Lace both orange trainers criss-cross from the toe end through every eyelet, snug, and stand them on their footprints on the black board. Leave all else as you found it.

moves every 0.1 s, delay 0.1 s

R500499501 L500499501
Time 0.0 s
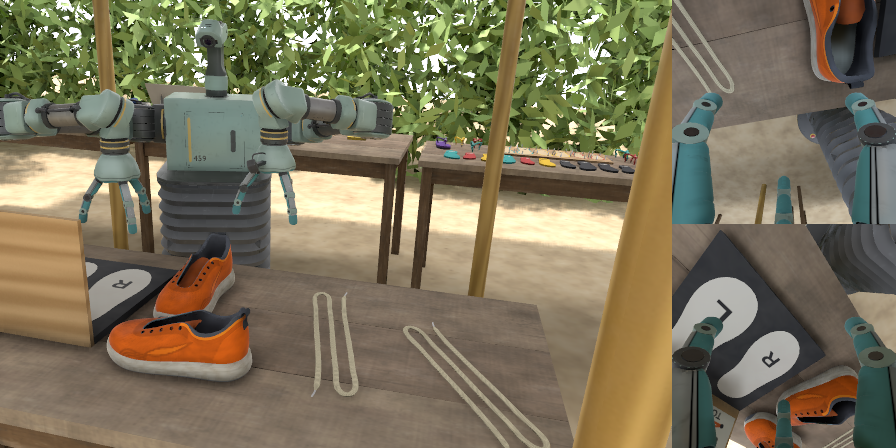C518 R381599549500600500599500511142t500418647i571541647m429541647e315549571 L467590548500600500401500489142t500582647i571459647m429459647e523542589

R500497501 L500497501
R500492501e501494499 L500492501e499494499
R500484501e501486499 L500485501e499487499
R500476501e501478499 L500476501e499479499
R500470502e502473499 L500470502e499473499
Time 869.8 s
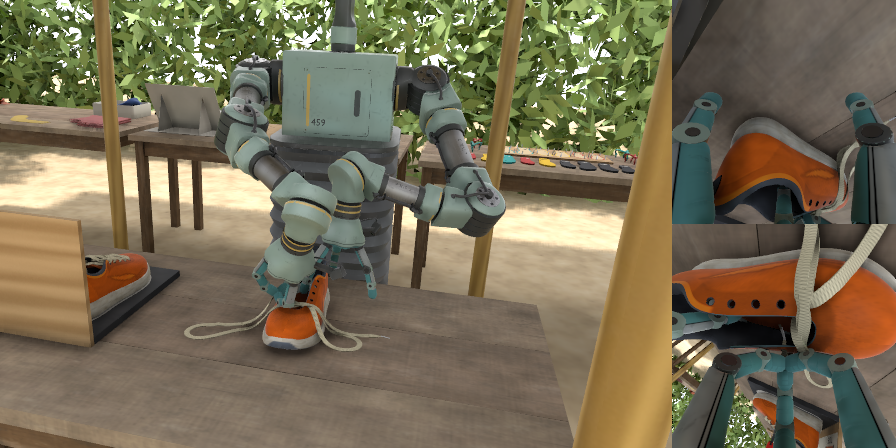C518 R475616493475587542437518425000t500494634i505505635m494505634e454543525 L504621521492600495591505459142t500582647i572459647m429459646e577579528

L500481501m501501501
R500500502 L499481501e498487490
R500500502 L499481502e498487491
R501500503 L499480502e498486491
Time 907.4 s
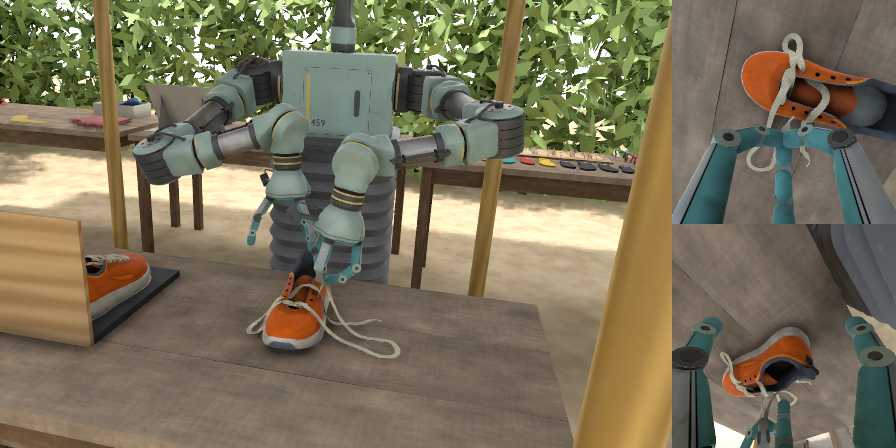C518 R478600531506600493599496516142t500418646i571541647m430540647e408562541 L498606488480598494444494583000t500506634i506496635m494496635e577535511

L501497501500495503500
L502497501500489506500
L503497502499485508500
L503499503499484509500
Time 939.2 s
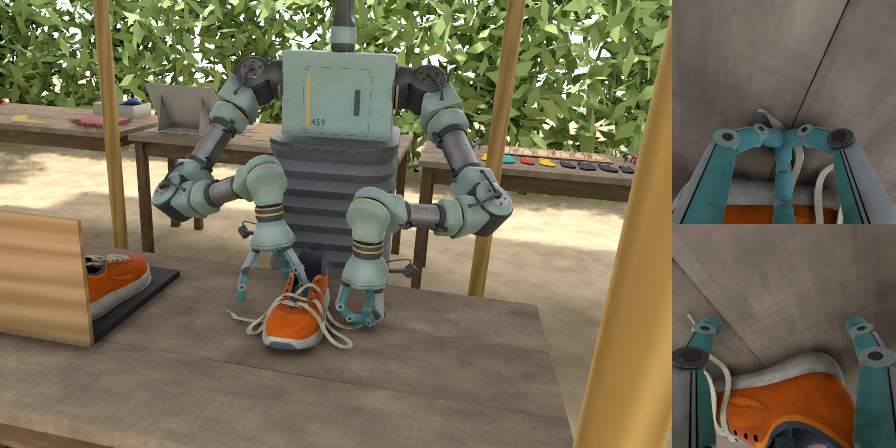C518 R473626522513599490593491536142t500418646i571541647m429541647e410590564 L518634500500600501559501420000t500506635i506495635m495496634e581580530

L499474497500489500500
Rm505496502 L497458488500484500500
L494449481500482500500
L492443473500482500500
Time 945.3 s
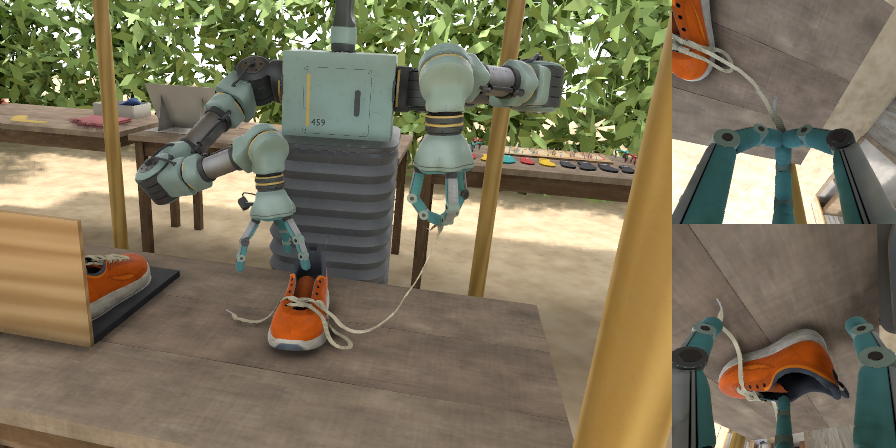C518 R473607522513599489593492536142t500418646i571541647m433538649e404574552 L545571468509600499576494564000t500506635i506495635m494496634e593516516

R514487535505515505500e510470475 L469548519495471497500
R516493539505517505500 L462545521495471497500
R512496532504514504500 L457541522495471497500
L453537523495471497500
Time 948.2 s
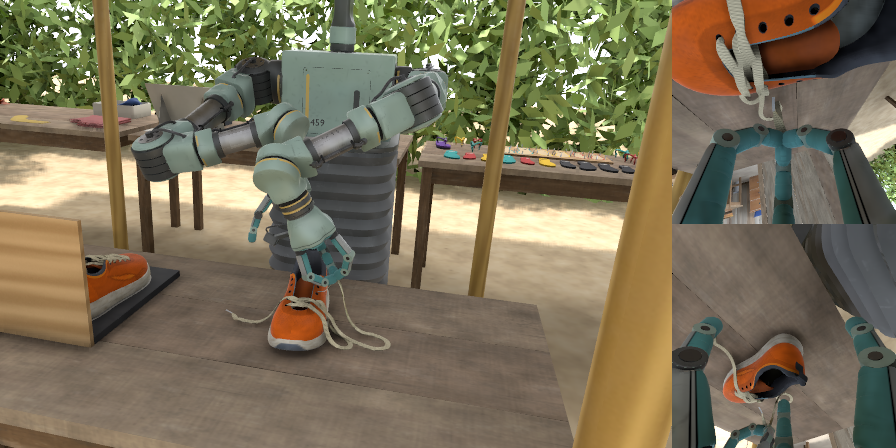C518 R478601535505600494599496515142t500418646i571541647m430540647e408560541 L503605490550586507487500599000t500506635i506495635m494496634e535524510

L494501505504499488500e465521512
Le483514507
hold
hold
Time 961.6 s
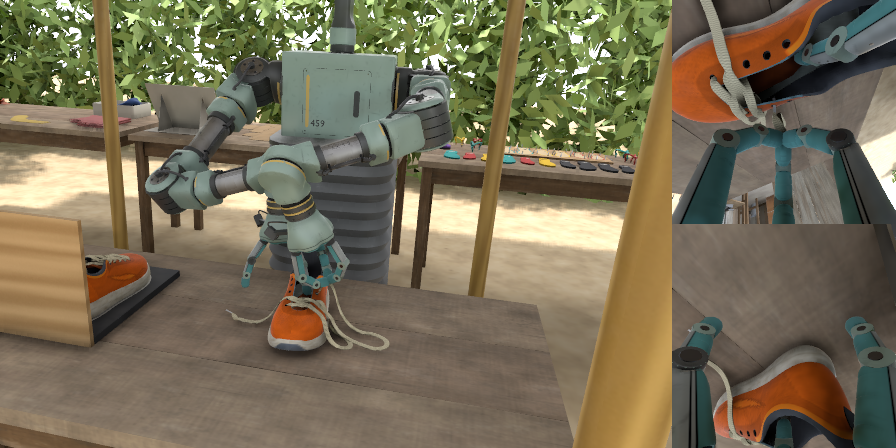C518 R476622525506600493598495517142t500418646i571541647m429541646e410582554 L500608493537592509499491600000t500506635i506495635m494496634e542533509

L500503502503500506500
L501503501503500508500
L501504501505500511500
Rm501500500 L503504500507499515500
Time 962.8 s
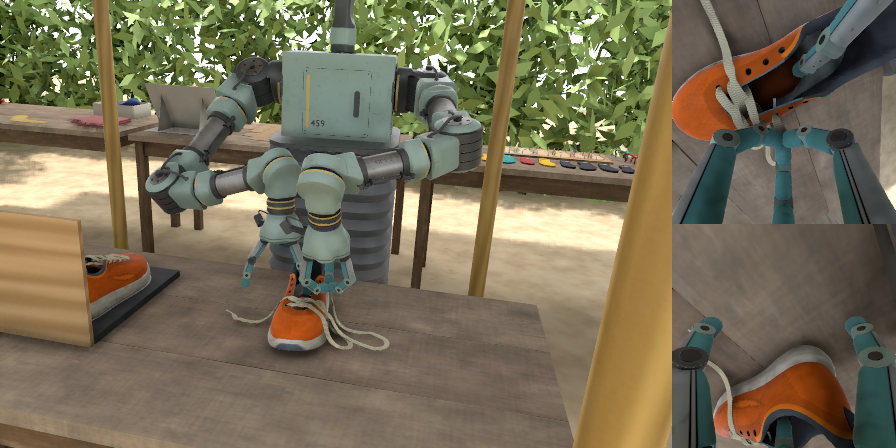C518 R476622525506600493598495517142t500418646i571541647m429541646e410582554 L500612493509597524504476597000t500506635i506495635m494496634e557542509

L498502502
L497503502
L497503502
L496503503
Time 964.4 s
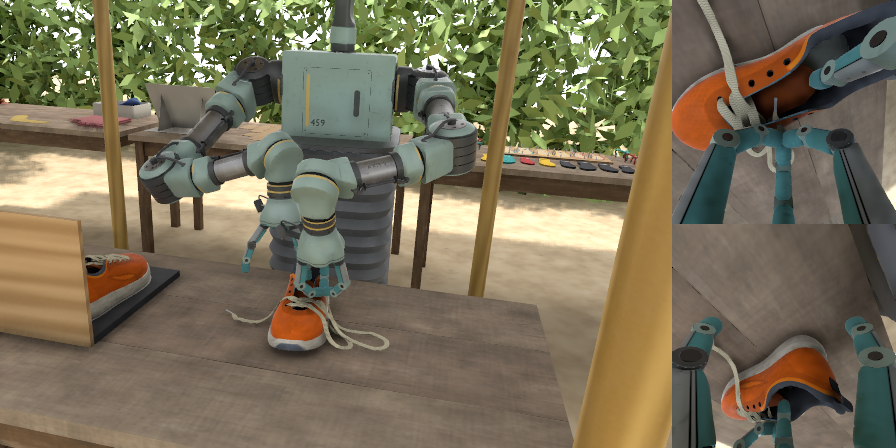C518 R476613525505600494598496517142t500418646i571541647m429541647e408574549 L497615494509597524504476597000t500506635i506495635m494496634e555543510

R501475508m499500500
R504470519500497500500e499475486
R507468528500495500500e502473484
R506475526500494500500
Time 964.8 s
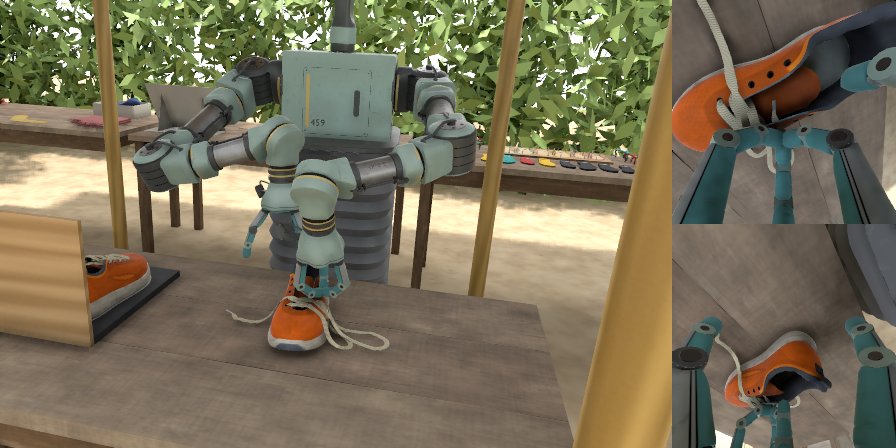C518 R476605529506600493598496518142t500418646i571541647m429541647e407567545 L497615494509597524504476597000t500506635i506495635m494496634e555543510

R504486515
hold
hold
hold
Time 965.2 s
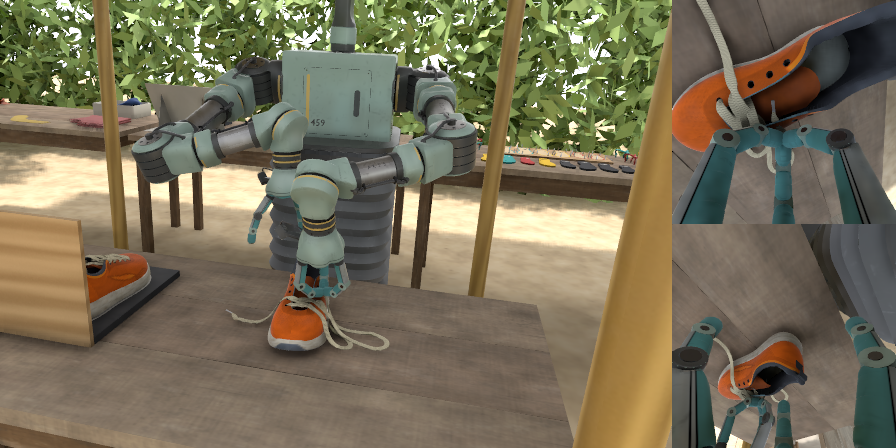C518 R478600534506600494597496523142t500418646i571541647m429541647e408561541 L497615494509597524504476597000t500506635i506495635m494496634e555543510

hold
hold
R501498501
hold
hold
R501499501
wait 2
L501498501t500492493i489507490m509506492
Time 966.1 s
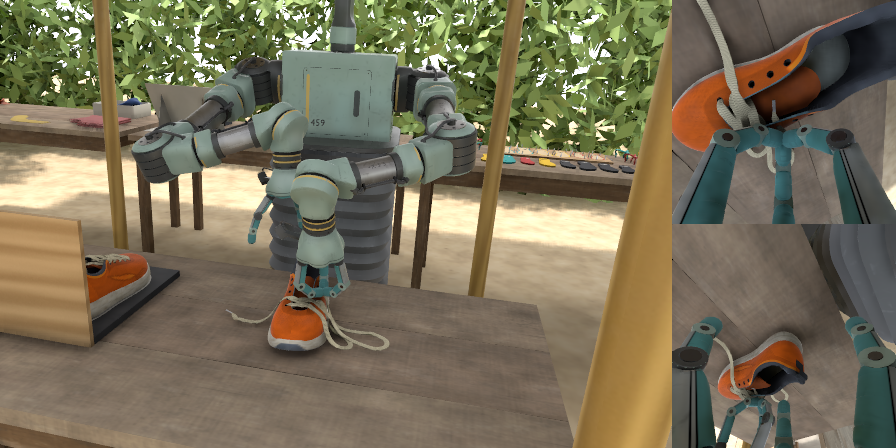C518 R478600534506600494597496523142t500418646i571541647m429541647e408561541 L497615494509597524504476597000t500506635i506495635m494496634e555543510

L501497500t500499496i496504494m503502496
Lt500507498i504499497m495498498
Lt500509498i506497498m493496499
L501498501t500508500i506496500
L501497501t500504500m496498501
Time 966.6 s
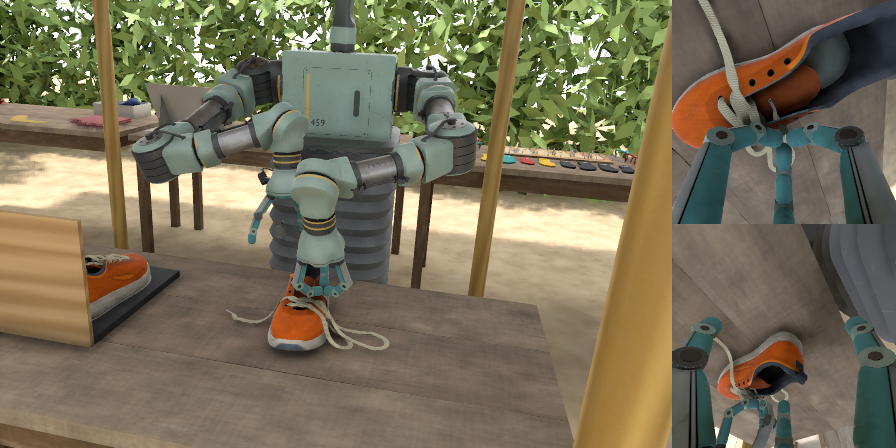C518 R478600534506600494597496523142t500418646i571541647m429541647e408561541 L497615494509597524504476597008t500513632i510494632m490494632e555543510

L502494500t500501500i502499500
L502491499
L503489498
L503487498
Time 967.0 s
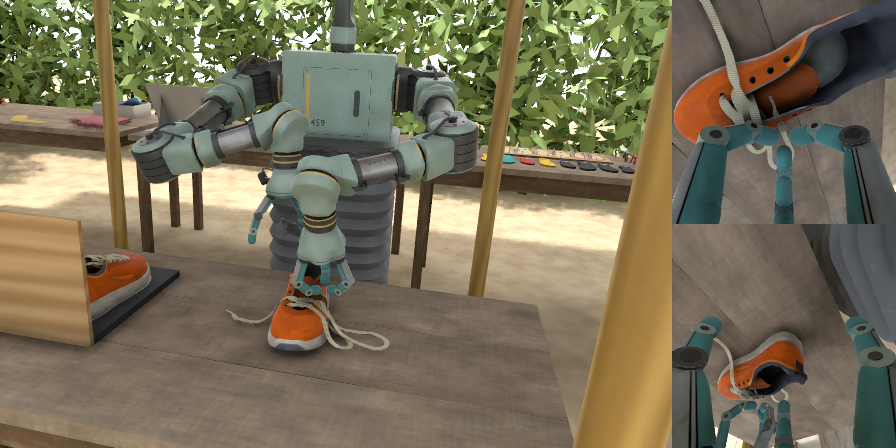C518 R478600534506600494597496523142t500418646i571541647m429541647e408561541 L498613493509597524504476597014t500515632i513492633m487493632e555542509

L505481497
L506475497
L507470498
L507471498
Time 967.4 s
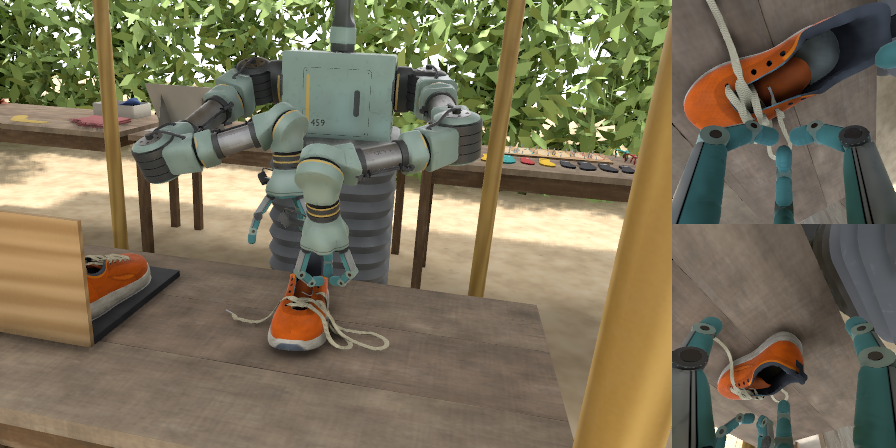C518 R478600534506600494597496523142t500418646i571541647m429541647e408561541 L499607492509597524504476597014t500515632i513492632m487493632e557538509

L505478499
hold
hold
hold
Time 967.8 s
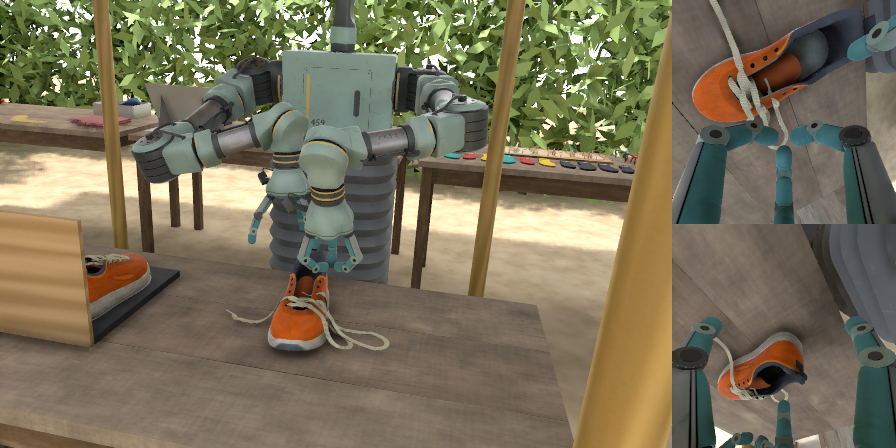C518 R478600534506600494597496523142t500418646i571541647m429541647e408561541 L501600491509597524504476597014t500515632i513492632m487493632e558533508

hold
Lt500508500i507496500m492496500
Lt500516500i514492500m485491500
Lt500518505i520488510m479488510
Lt500522513i520489513m480488513
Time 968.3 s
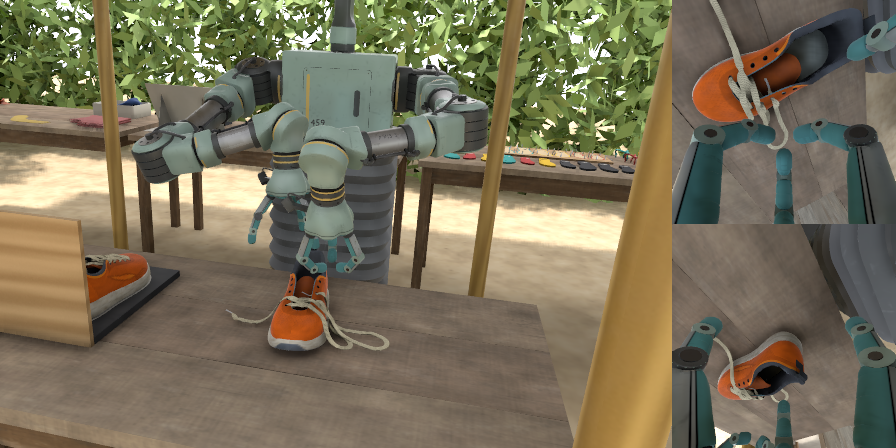C518 R478600534506600494597496523142t500418646i571541647m429541647e408561541 L501600491509597524504476597029t500523632i519489632m481489632e558533508

Lt500524512i523487511m478487511
Lt500527507i524486505m476486505
Lt500527503i525485502m475486502
Lt500526501i521488501m480488501
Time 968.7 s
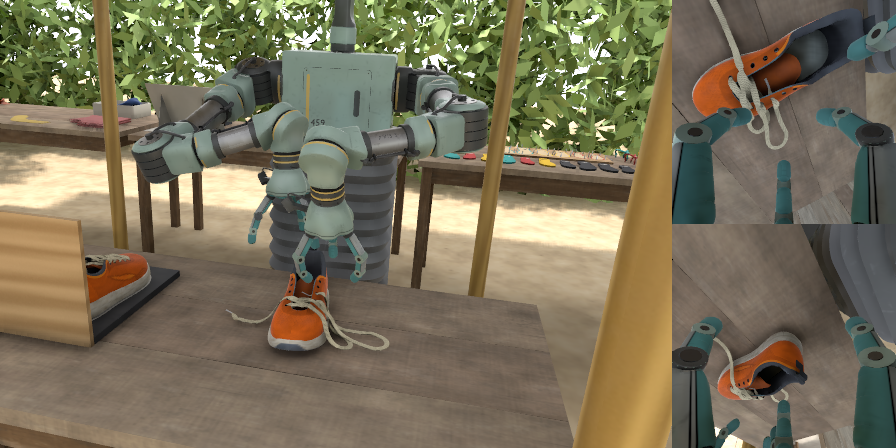C518 R478600534506600494597496523142t500418646i571541647m429541647e408561541 L501600491509597524504476597091t500553646i547473646m453473646e558533508

Lt500516500i516491499m484491499
Lt500508500i509495499m491495499
R489499493500501499500 L507498506499505500500t500506499e506505501
R472499481500502497500 L517496512498514500500t500504499
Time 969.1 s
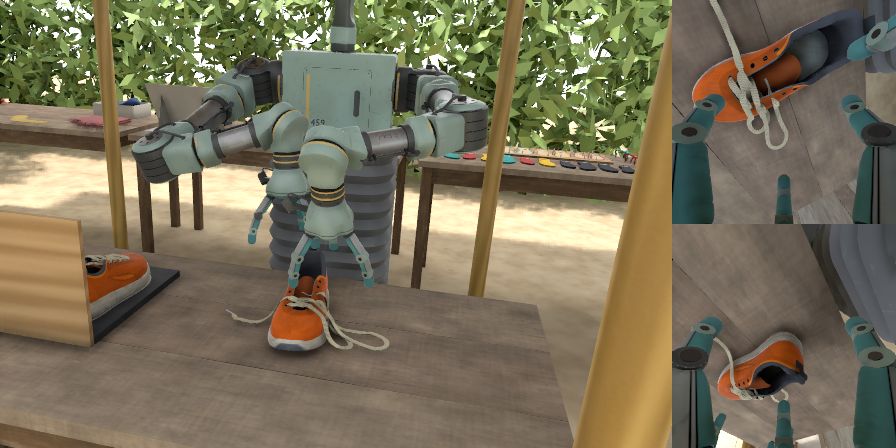C518 R478600534506600494597496523142t500418646i571541647m429541647e408561541 L501600491509597524504476597142t500579647i570460647m430460646e558533508

R458499468501503495500 L525495520496522500500
R453499461501503495500e466515532 L526494526496526500500
R457499454501503494500e478515525 L519495531497526500500
R464500448501503495500e491513515 L510496534498526499500
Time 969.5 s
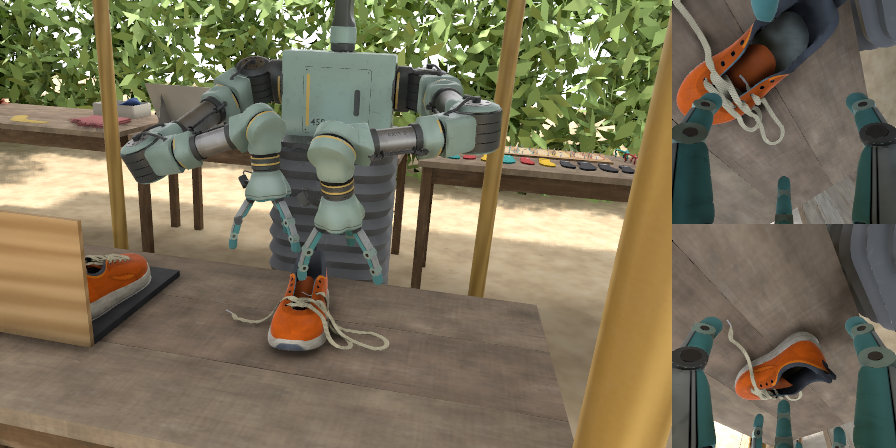C518 R467600525510599495598491520142t500418646i571541647m429541647e398564550 L507599496513598518523479595142t500583646i571459646m429459646e566533509

R477500443501503494500e506510501 L498497535498527498500
R491500439501503495500e521508489 L487498534498527498500
R507500440501503494500e535507479 L479498531498527498500
R521499442501504495500e546505472 L474499528499526497500
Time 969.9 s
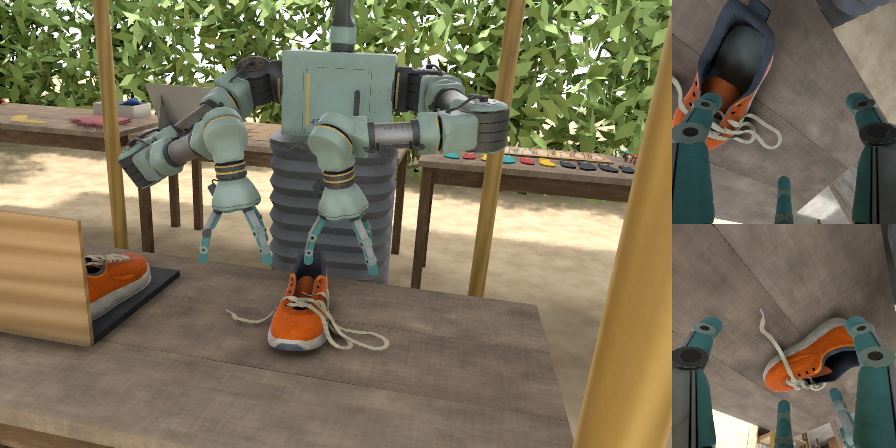C518 R457601507517598496597484516142t500418646i571541647m429541647e397567552 L509599507518598510551482584142t500583646i571459646m429459646e567533509

R533499446501504495500 L471500525499526496500
R542499450501503495500 L469501523500526496500
R548499454501503494500 L467500522500527495500
R551498458500503494500 L467500520501526495500e454504503
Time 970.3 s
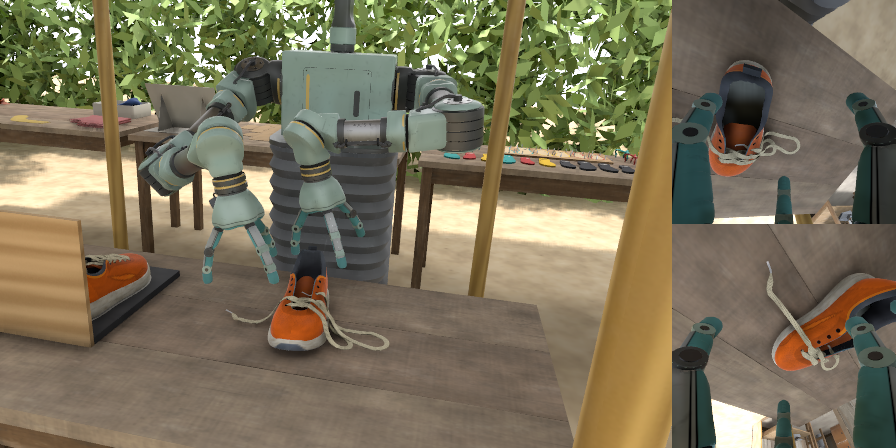C518 R465601487523597498597477512142t500418646i571541647m429541647e413568543 L500599515524597502574480564142t500583646i571459646m429459646e555533508

R543505469500503496500 L474507516500521496500e462512505
R529514483 L486517509e480522505
R515524495 L496526503500505499500
R507530502 L502531500
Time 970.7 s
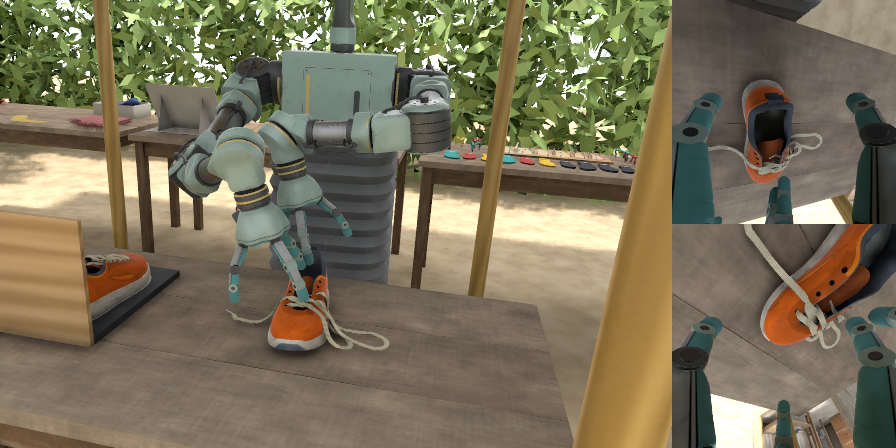C518 R478603475529596498595471508142t500418646i571541647m429541647e429567536 L490601521529596496587476543142t500583646i571459646m429459646e541535510

R504527502499500500500 L503527500
R502519502 L502519500
R502511501 L502512501
R502508502 L501509501
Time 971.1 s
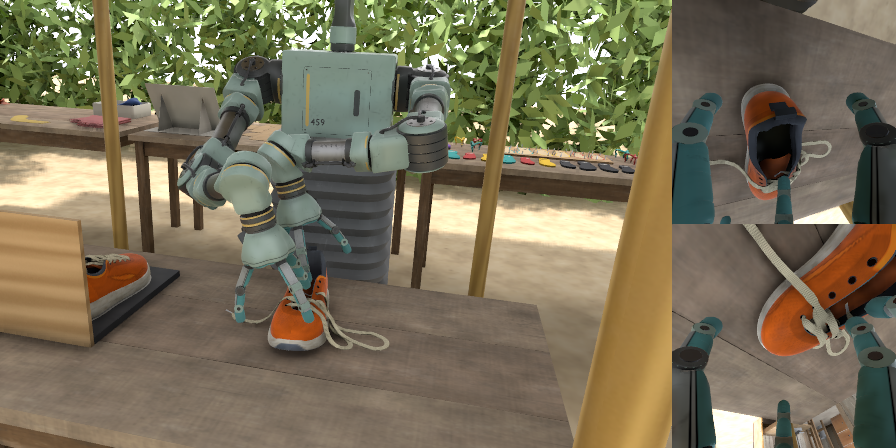C518 R480613475529596498595471509142t500418646i571541647m429541647e432572538 L491611520529596496587475542142t500583646i571459646m429459646e542543511

R502506502 L502507501
R502506501 L502507501
R501506501 L502507501
R502506501 L502506501
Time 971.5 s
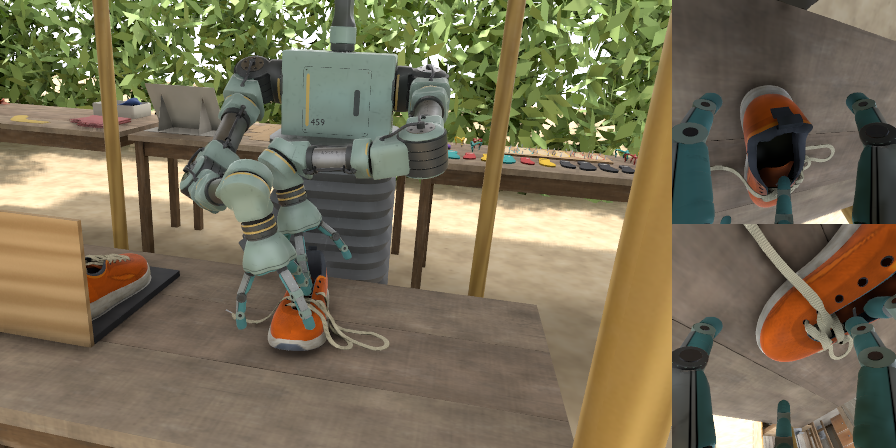C518 R480616475529596498595471509142t500418646i571541647m429541647e433573539 L491614520529596496587475543142t500583646i571459646m429459646e542546512

R502506501 L502506501
R502505501 L502505501e503510502
R502505501 L502505501e503513503
R502505502 L502505500e504510502
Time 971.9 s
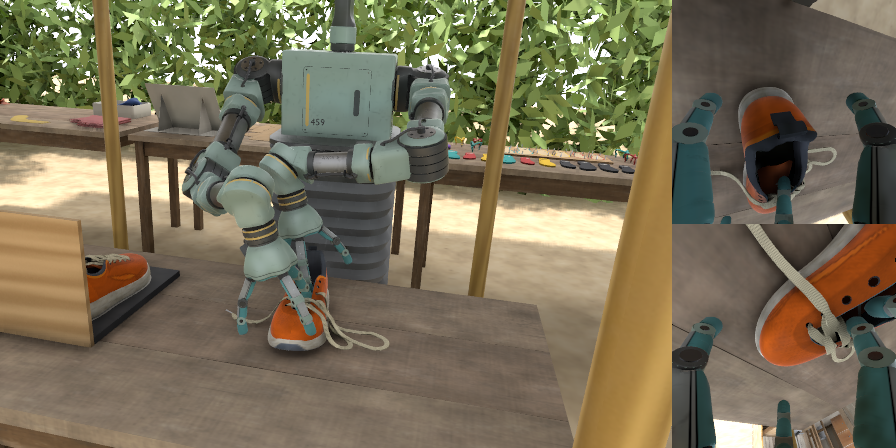C518 R481618475529596498595471509142t500418646i571541647m429541647e434574539 L492616520529596496587475543142t500583646i571459646m429459646e543548512

R502505502 L502505501e503509502
R502505502 L502505500e503507502
R502503501 L502504501e502507502
Lm500500501e502504501
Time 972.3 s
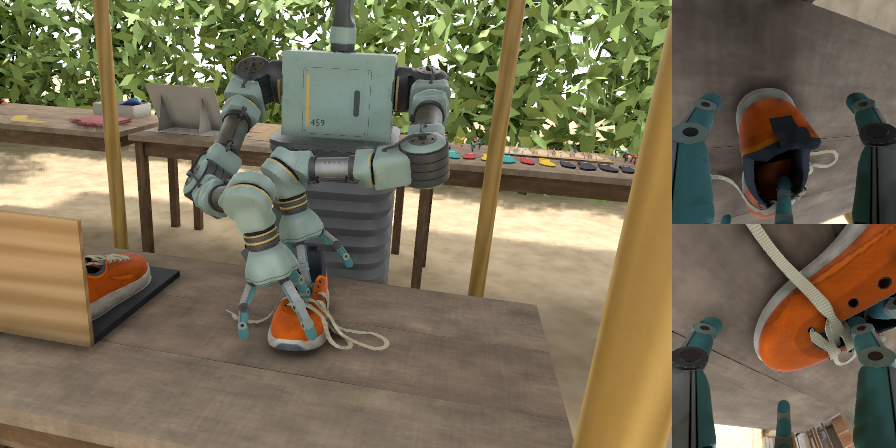C518 R481621475529596498595471509142t500418646i571541647m429541647e435575539 L492618520529596495587475543142t500583646i571459646m429459646e543551513

L501501501
L501500501
hold
hold
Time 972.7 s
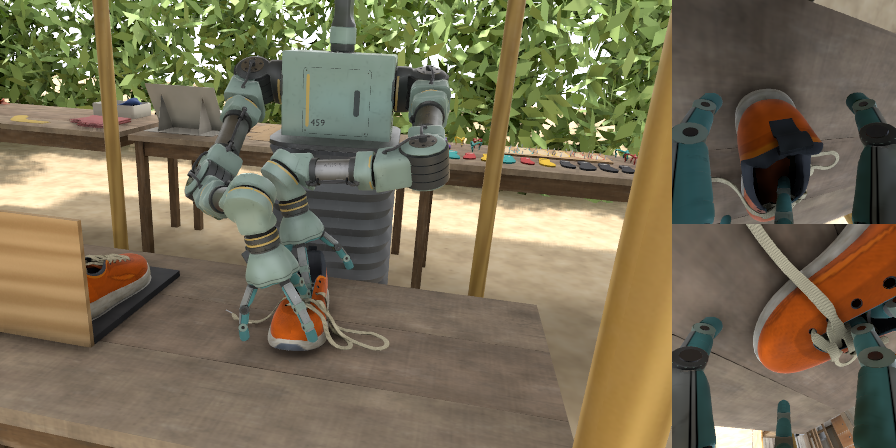C518 R482621475529596498595471509142t500418646i571541647m429541647e435576539 L492619520529596495587475543142t500583646i571459646m429459647e544552513

R500498502 L501498500m501501500
R500497503 L500497499
R500496504 L500497497
R500495505 L500496496
R500496505 L500497496
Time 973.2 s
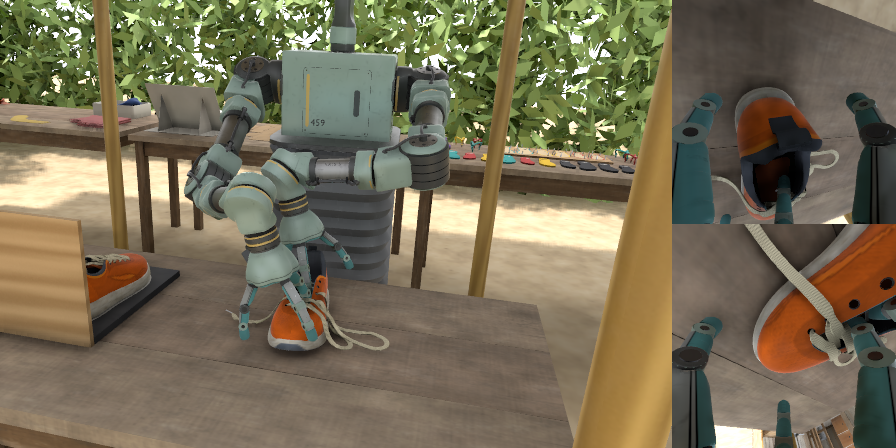C518 R482621475529596498595472509142t500418646i571541647m429541647e435576540 L492619520529596495587476543142t500583646i571459646m430459647e544551513

R500497506 L500497495m499499499
R501498505 L500499496
R501498504
R500497503 L500498499500500501500m496497498
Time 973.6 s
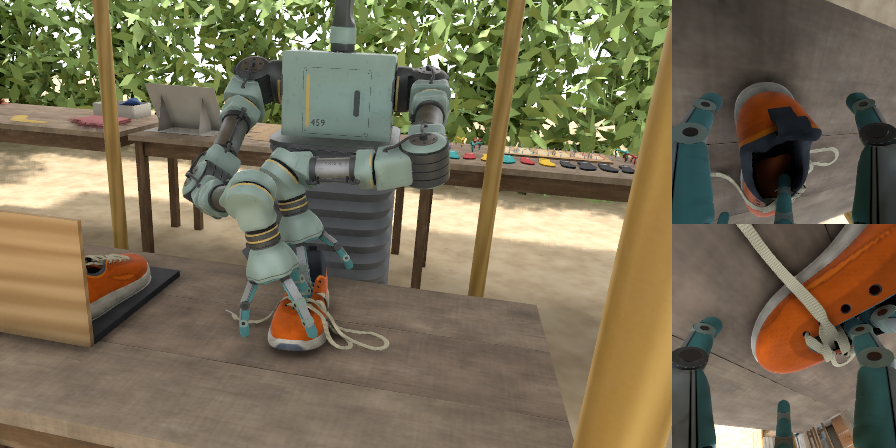C518 R482620476529596497596472509142t500418646i569541648m429541647e434576540 L492618518529596496587475543142t500583646i571459646m432461648e544551512

R500495503500500501500i504501498 L500496501500500502500m494496497
R499494503500500503500 L499494501500500504500
R498493503500500506500i506502497 L498494501500500505500m493495497
R497493503500500507500i507502497 L497494501500500507500
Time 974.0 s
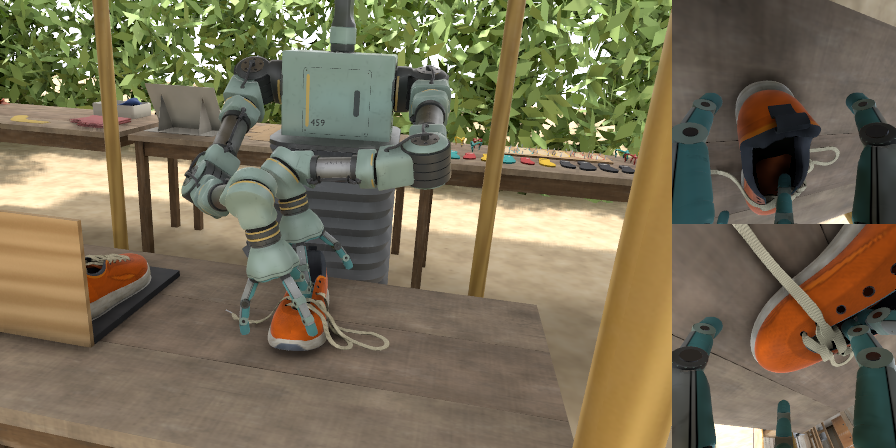C518 R481619477528596497596473508142t500418646i567540648m429541647e433576540 L492618518527596496587477543142t500582646i571459646m432462648e545551512

R497492503500499508500i508502497e507493495 L497494502500500507500m493494497
R497492503501499507500i509502497 L497494502500500508500m493494496
R497492503501499507500i509502497 L497493501500500507500m492493496
R497492503501500508500i510502496 L498493501501501508500
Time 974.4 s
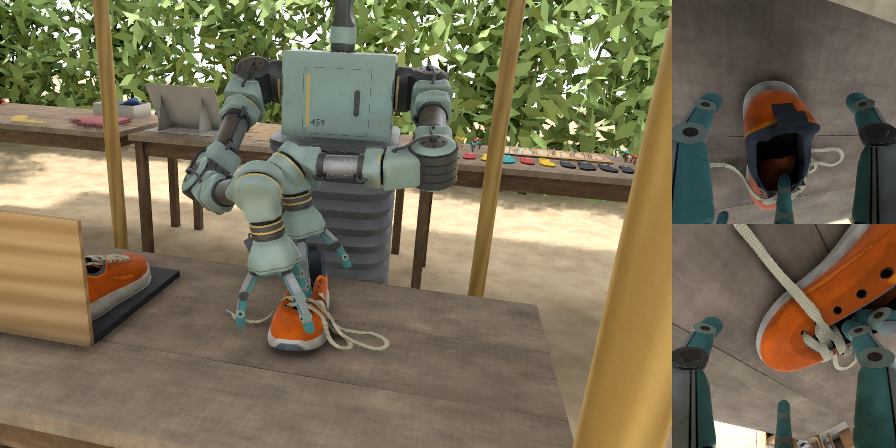C518 R480617477520598498598480508142t500418646i567540648m429541647e434574539 L491616518520598496589483543142t500582646i571459646m431461648e548552512

R498491503500500508500i511502496 L498493500500501508500
R499491504500499506500i511502495 L498492500500500507500m492493495
R500489504500499504500i512503495 L498490500500500504500m491494495
R500488504 L499488500500500502500m490494495
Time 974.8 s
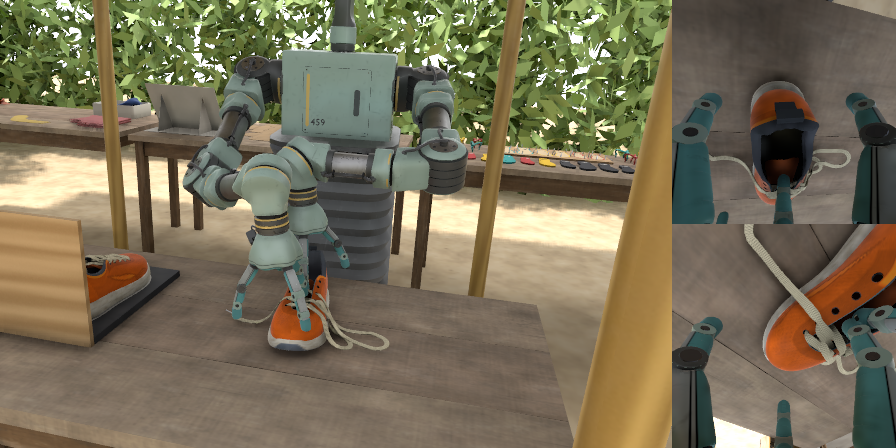C518 R479615477511599499599489508142t500418646i568540648m429541647e435571537 L490614519511599497590491542142t500582646i571459646m431460648e552553512

R500486503i512504494 L499487500
R500487503500500501500i513504494 L499487500499500501500m489493494
R500487503 L499487500
R499485504i514505493 L498485500e500494498
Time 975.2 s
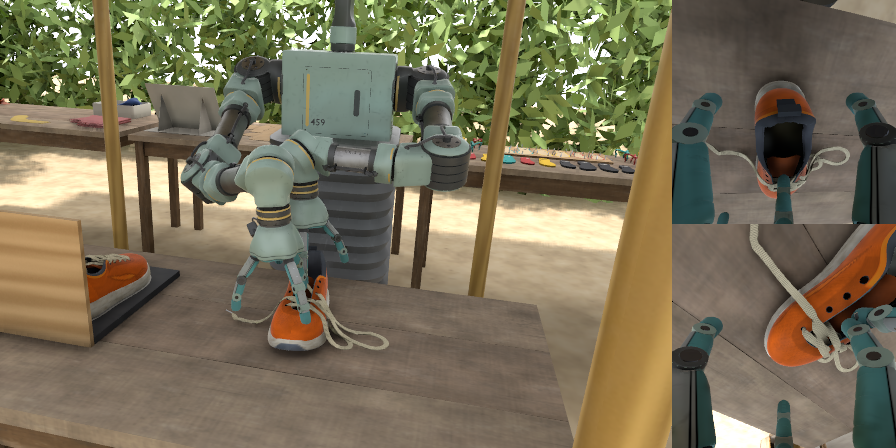C518 R478611478509600499599491508142t500418646i568539648m429541647e434569536 L489611519509600498590492542142t500582646i571459646m431460648e553551512

R498482505501499500500 L497481500500500501500
R496479505i514506493 L495479501m488493493
R495477505 L495477501
R496481505i515506493 L495481501
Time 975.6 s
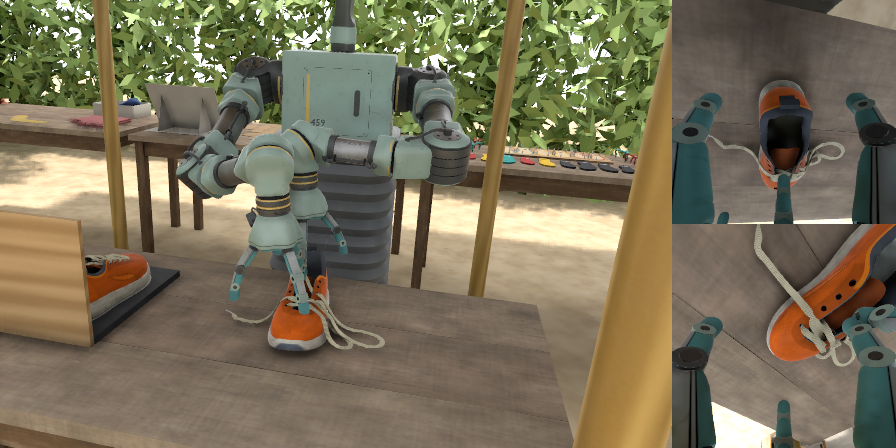C518 R477606478509600499599492508142t500418646i569539647m429541647e432566534 L488606520508600498590493542142t500582646i571459646m431460648e552547511

Lm488492493
R500494504i515506492 Lm487492492
hold
Ri515506492 Lm486491492
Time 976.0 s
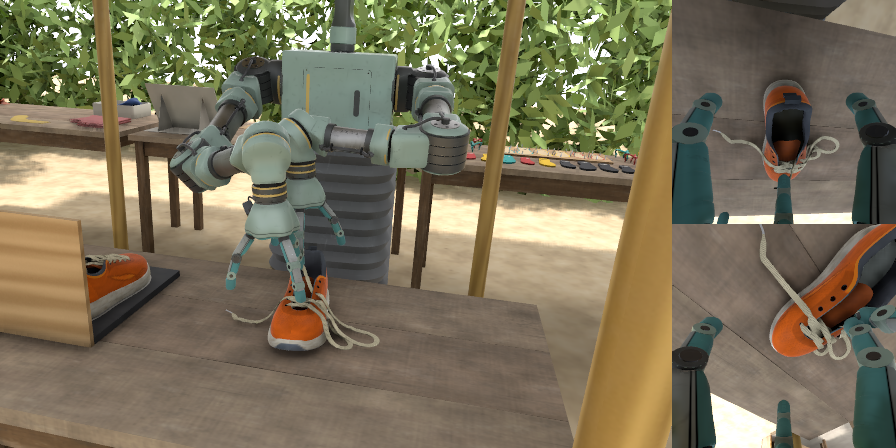C518 R476602479508600499599492508142t500418646i570540647m429541647e430563533 L487602521508600498590493542142t500582646i571459646m431460647e551543510

hold
R499496505i516506491 L497496500m486491493
R493493509 L492492503
R488489512500499500500i517506491 L486489506
R485487513i518507491 L484487508
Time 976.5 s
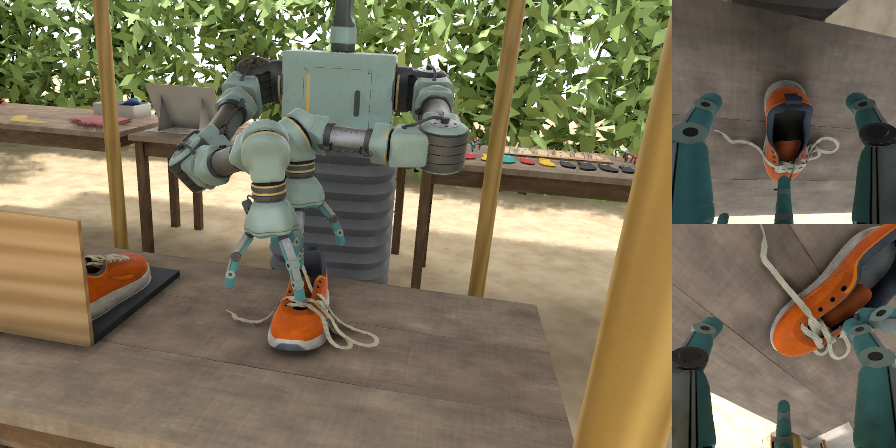C518 R475601479508600499599492508142t500418646i568540647m429541647e429562533 L486601521508600498590493542142t500583646i571459646m429459647e550542510

R483486514 L483486508
R482484514501500500500i518506491e480492503 L483484508499501500500e482491500
R482482514501501500500e479490503 L483482507499502501500
R481481514501502501500i518506490e479488503 L483481507499503501500m485491491
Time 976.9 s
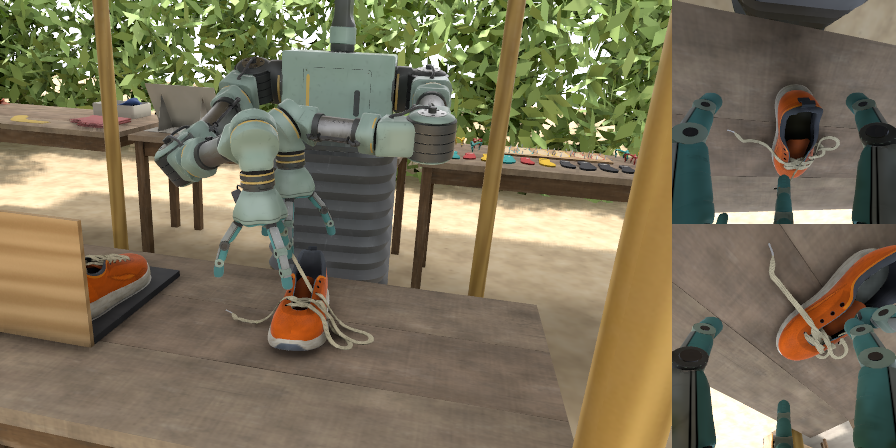C518 R469597483508600498599492507142t500418646i570541647m429541647e421560535 L481597525508600498591493542142t500583646i571459646m430460648e544538510

R481481514501502501500i518506490 L483481507499503502500
R480481514501502501500 L482481507499503501500m485490491
R480481514i519506490 L482482507500503501500
R480481514501501500500 L482481507500503501500m485489490
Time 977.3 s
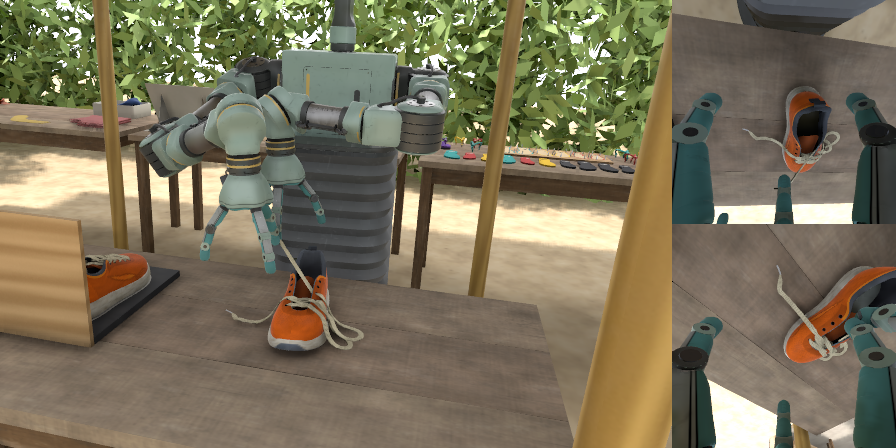C518 R462591486506600498600494504142t500418646i570541647m429541647e413555536 L475591528507600498592494539142t500583646i571459646m430460648e538534510

R479482515501502501500 L481482508500503502500
R477483517502502501500 L480483509499503502500m484490490
R475483517501503501500 L478484510499503502500e480493505
R474483518502502501500 L476484510499503502500e478494506
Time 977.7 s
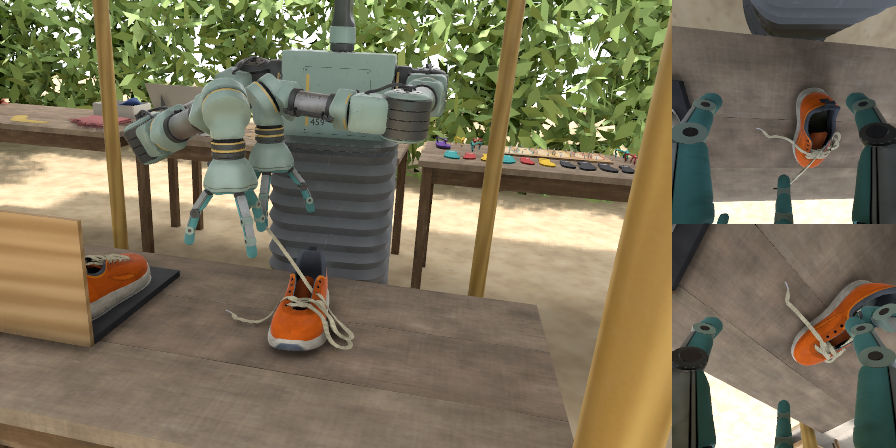C518 R454586490505600498600495501142t500418646i571541647m429541647e405549539 L468586531506600498593495536142t500583646i571459646m431460647e532529511

R473483518501502501500 L476484510500503502500e477494507
R473484519502502501500 L476484510500504502500m483489489e476495508
R473483519501503501500e474480515 L476484510500504502500
R474484518501503501500 L476484510499504502500
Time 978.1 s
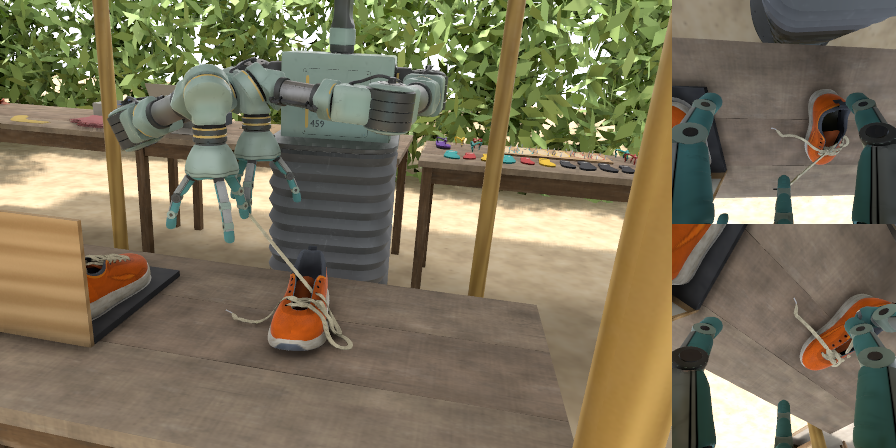C518 R444581495503600498600497497142t500418646i570541647m429541647e396544543 L460581536504600498595497532142t500583646i571459646m430460647e524526514

R474484518501502501500i519506489 L476485510499504502500
R474485518502502501500 L476485510
R476494517502502501500 L478494508499504502500
R479510516501503501500 L482510507m483489489
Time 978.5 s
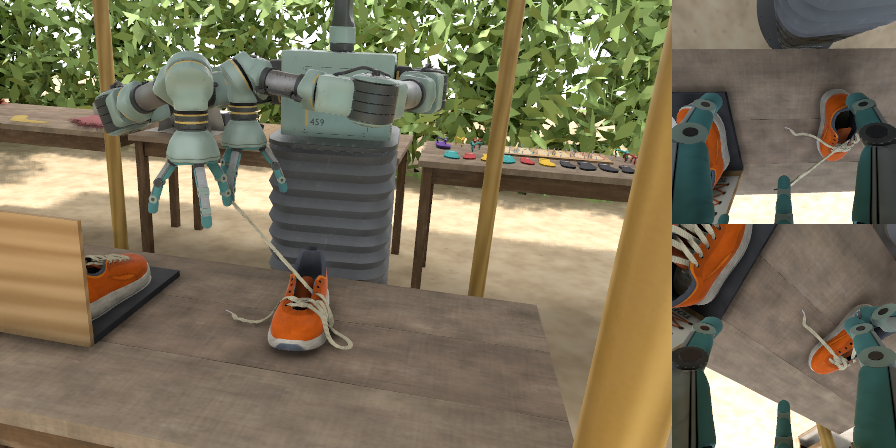C518 R435576500502600499600498493142t500418646i570540647m429541647e387538549 L452576540502600498596498528142t500583646i571459646m430459647e516523517

R483526514501503501500i519507489 L486526505500504502500e487531507
R485534513501503501500 L488534504500504502500e490540507
R488541511i520508489 L490541502
R494549508e501543514 L494549500
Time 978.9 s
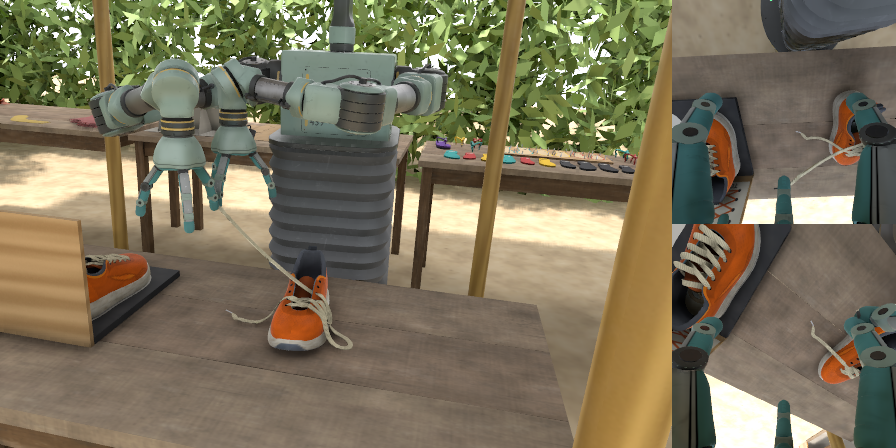C518 R427582504500600499599500488142t500418646i570540646m429541647e382541555 L446582544501600499597500524142t500583646i571459646m429459646e511530520

R499557507e507549513 L497557499
R502562505e511552514 L499562498m483488489
R502562505e513550515 L499563498
R502563505e515549516 L500563497
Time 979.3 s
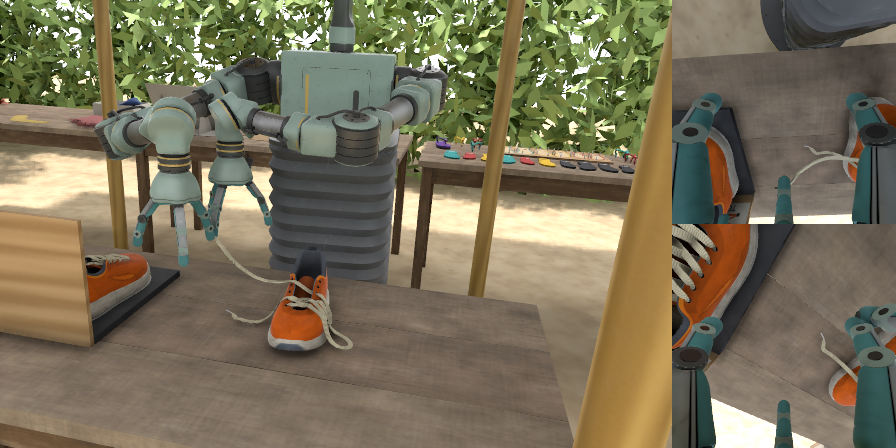C518 R424600505499600499599501487142t500418646i571541647m429541647e383556560 L444600545500600499597500523142t500583646i571459646m429460647e511546523

R502558505e515545515 L500558498m483488489
R503551505i520508488e515538513 L501551497
R502536501 L503536501
R499520495i520509488 L506520506
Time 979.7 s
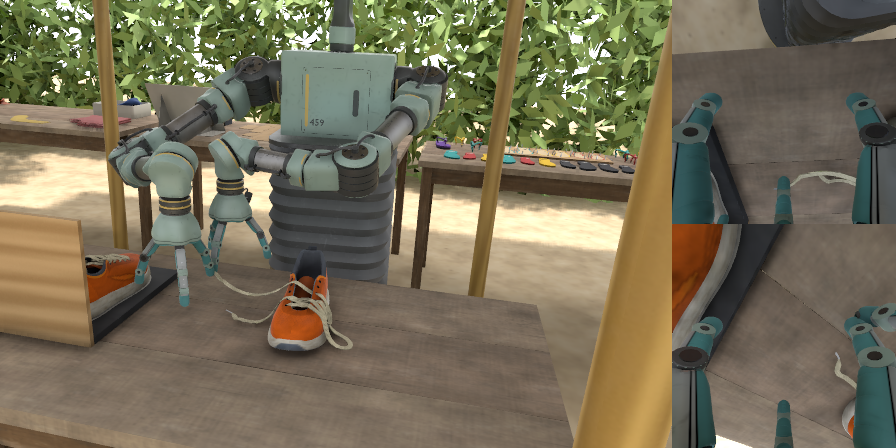C518 R424620505499600500599501487142t500418646i571540647m429541647e387571565 L444620545500600499597500523142t500583646i571459646m429459646e512562528

R496506488 L508506512m484490490
R494498485 L510498515
R495492486i512504492 L508492514m490494494
R497486491i505501497 L506487510m496499497
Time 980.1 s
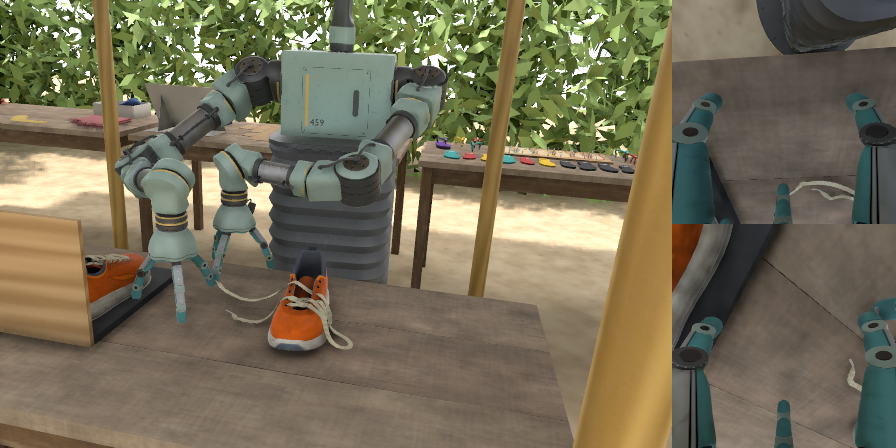C518 R423625502500600500599500487142t500418646i583547640m429541647e390573564 L446625548499600498597501523142t500583646i571459646m419451641e513566530

R499479495i493497505 L503480507m507505504
R499473499i485494509 L502474504m513509508
R500476500i485494508 L501476503m512508507
R501484501i489496505 L501484501m508505505
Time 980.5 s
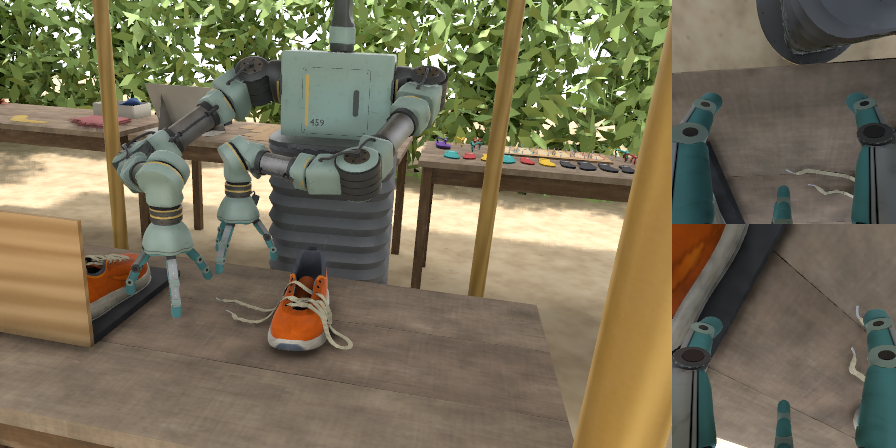C518 R421619500500600500599500488142t500418646i582545641m429541647e390570562 L447620550499600498597501523142t500583646i571459646m421454642e513562527

R501493501
Ri498499501 Lm502501501
hold
hold
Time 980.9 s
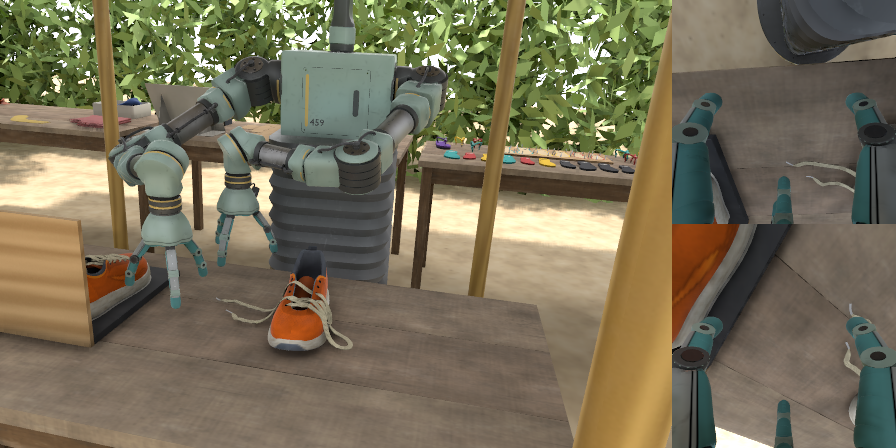C518 R421616500500600500599500488142t500418646i571541646m429541647e388567561 L447616550500600499597501523142t500582646i571459646m429459647e513559526

hold
R509481501t500505500i495497500m505498500 L506481496e504491494
R515467501t500512500i489494500m511494500 L513466489500501500500
R517468501500499500500t500512500i490494500 L528457477499508501500
R514483501500497500500t500510500i490494500m509495499 L542463468499516502500
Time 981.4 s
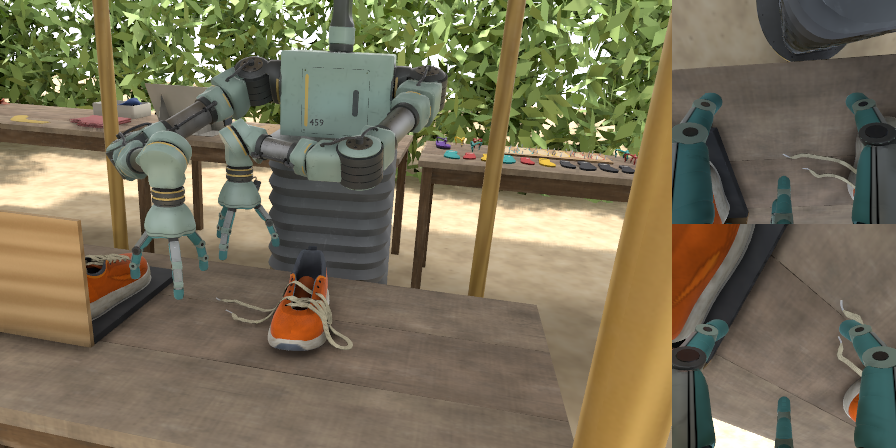C518 R424610499500600500599500488130t500427647i563537647m437536647e388564559 L449610548499600498598501522142t500582646i571459646m429459647e514556524

R511497501500496500500t500506500i490494500m509495500 L552471462498521503500e559491474
R509501501500495500500t500505500i490494500m510494500 L556476459498523503500e565499479
R508502501500495500500t500505500i490494500m510494500 L558481459497524503500e567505485
R508502502500495500500t500506500i490494500m510494500 L559485458497524503500e569507490
